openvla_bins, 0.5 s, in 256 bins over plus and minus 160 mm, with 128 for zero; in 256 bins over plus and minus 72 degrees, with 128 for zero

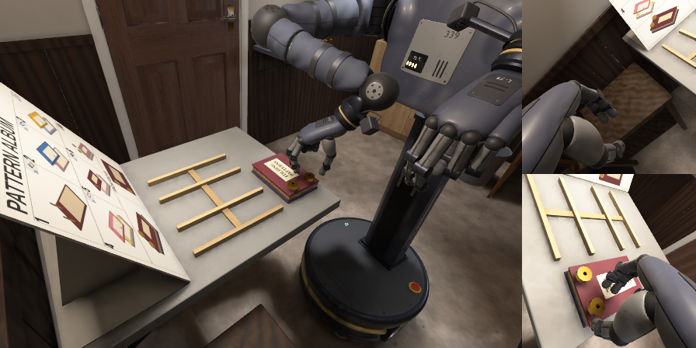R 117 -14 658, -4 79 61, -98 -16 15, 45, tips 16 17 124, 24 76 126, 6 77 125, -10 41 59, -22 40 54. L 226 -1 368, -4 79 62, 86 -29 42, 34, tips 15 -23 125, 24 -71 126, 6 -71 126, -10 -40 66, -21 -39 60. Base. Camera 451, 4 -79 -61

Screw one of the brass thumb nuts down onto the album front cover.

104 109 143 131 74 86 255 128 113 128 128 144 127 128 144 128 128 128 130 129 127 131 101 121 171 128 124 125 89 128 128 128 128 128 128 128 128 128 128 128 128 128 128 128 128 128 128
